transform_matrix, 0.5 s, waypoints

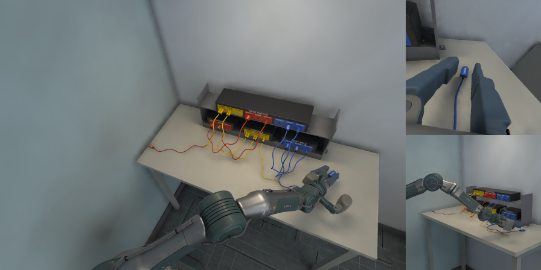R 715 -611 47, 79 -50 -35, -54 -84 0, 31. Base. Camera 125 -372 945, 54 34 -77, 38 -91 -13
matrix: 0.296 -0.536 0.791 0.715 -0.192 -0.844 -0.500 -0.611 0.936 -0.004 -0.353 0.047; gripper: 0.031
base: 0.000 0.000 0.000

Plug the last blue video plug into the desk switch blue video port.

matrix: 0.301 -0.512 0.804 0.740 -0.175 -0.859 -0.481 -0.619 0.938 0.004 -0.348 0.019; gripper: 0.028
